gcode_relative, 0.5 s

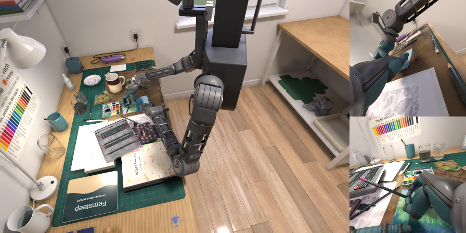R 559 1 764, -24 67 -70, 95 33 -1, 0, tips 17 37 106, 19 53 108, 7 45 63, -10 43 56. L 424 -3 726, 19 -18 -97, -70 66 -26, 21, tips 55 -104 75, 24 -134 108, 5 -146 109, -15 -135 107. Base. Camera 23 804 1678, 18 -64 -75, -98 -22 -5

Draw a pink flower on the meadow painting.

T1 G91 G1 X-2.9 Y-0.2 Z0.0
T2 G91 G1 X0.0 Y0.0 Z0.0 A0.0 B0.0 C0.0 S6.0
